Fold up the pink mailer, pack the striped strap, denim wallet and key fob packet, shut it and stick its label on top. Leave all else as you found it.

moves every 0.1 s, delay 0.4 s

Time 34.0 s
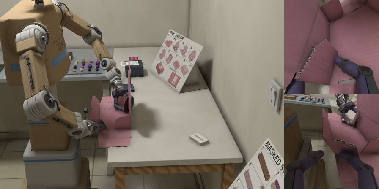C524 R440729676509542590600493494033t500475646i500525647e407661582 L475736733532550420411545493023t500514643i500475647e423659817

R501503520
hold
R500499501t500501500
Ri500499500
hold
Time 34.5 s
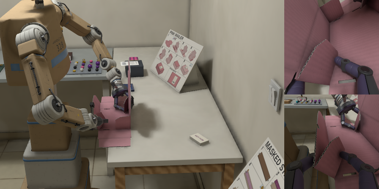C524 R442731693508542590600500491035t500474646i500526646e411669591 L475736733532550420411545493023t500514643i500475647e423660817

R499499500
R502499490t500488499i500512500
R508500472501500500500t500473499i500528499
R507500455501501500500t500462497i500541497
R499500447500503500500t500476499i500529498e491478474
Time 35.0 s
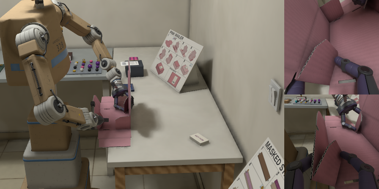C524 R443732694508543590600500491036t500474646i500526647e411669592 L475736733532550420411545493023t500514643i500475647e423660817

R484500450498506500500t500491500i500511499
R468499458498510499500t500502501i500498500
R458501463498513499500i500495501
R456503465499515498500
R468510463502518498500
